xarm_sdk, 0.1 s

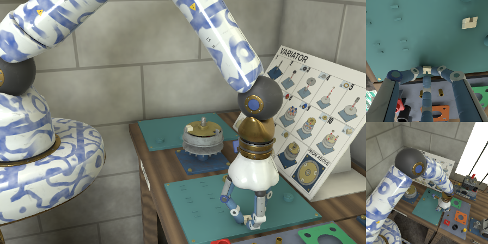R 483 -227 826, 0 0 -100, 80 -60 0, 14, tips 0 -17 146, 14 9 146, -10 5 144. Base. Camera 205 -702 1265, 26 88 -40, 96 -29 0
arm.set_servo_cartesian([482.7, -227.3, 826.0, 179.8, 0.1, 53.1])
arm.set_gripper_position(81)
arm.move_thumb(0.0, -16.8, 146.0)
arm.move_index(13.7, 9.1, 146.1)
arm.move_middle(-9.7, 5.4, 144.2)
base.move(0.0, 0.0, 0.0)

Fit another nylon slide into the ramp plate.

arm.set_servo_cartesian([483.0, -226.9, 831.4, 179.8, 0.1, 53.1])
arm.set_gripper_position(0)
arm.move_thumb(0.0, -13.3, 144.9)
arm.move_index(10.6, 4.9, 144.4)
arm.move_middle(-9.2, 5.5, 144.2)
base.move(-0.1, 0.0, 0.0)
